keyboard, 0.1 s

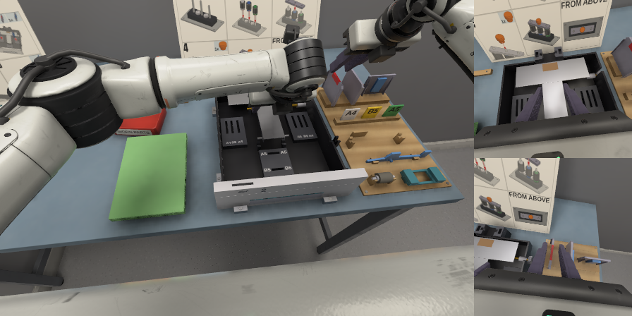R 280 330 520, -6 82 57, 99 0 11, 30. L 79 391 430, -6 82 57, 99 -1 11, 53. Base. Head -6 56. Camera 443, 0 83 56, 100 0 0

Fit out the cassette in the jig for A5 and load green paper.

L> a1 f6 x10
